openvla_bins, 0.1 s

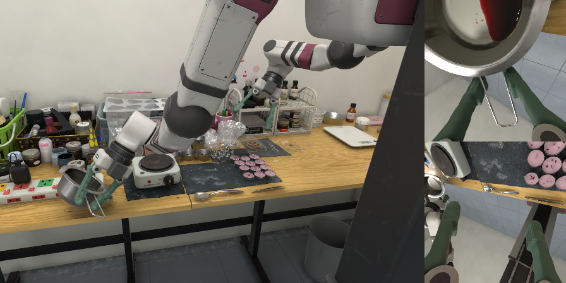R 125 -73 902, -48 87 -9, 88 48 1, 100. L -294 141 679, -55 84 -5, 64 45 63, 26. Camera 506, 4 -91 -41

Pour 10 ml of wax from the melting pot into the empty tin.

128 128 128 128 128 128 255 128 128 128 128 128 128 0
